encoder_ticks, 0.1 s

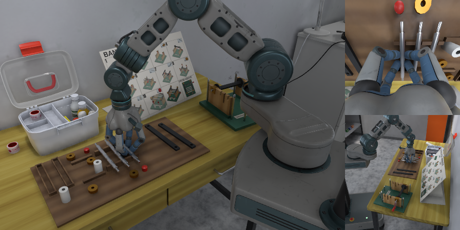R joints 39 -64 44 100 0 35 2, 556 62 32, 0 0 -100, 93 38 0, 19, tips 0 -19 156, 18 0 156, 0 18 156, -19 0 156. Torso joints 582. Base. Camera 32 637 624, 44 -73 -52, -86 -52 0
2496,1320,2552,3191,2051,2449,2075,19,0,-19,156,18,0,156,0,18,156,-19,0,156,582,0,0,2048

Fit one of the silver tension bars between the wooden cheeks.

2496,1320,2552,3191,2051,2449,2075,4,0,-16,154,10,0,152,0,11,152,-11,0,152,582,0,0,2048
